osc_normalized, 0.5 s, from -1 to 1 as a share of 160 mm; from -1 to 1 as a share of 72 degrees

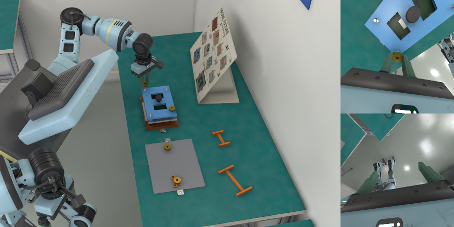R 328 -281 347, 0 0 -100, 0 -100 0, 110. L 254 564 111, 0 0 -100, -44 -90 0, 26. Base. Camera 785 -789 1337, -21 68 -70, 96 29 0

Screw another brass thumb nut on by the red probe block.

[0.000, 0.000, 0.000, 0.000, 0.000, 0.000, -1.00, -0.005, 0.004, -0.043, 0.003, 0.003, 0.500, 1.00, 0.000, 0.000, 0.000]
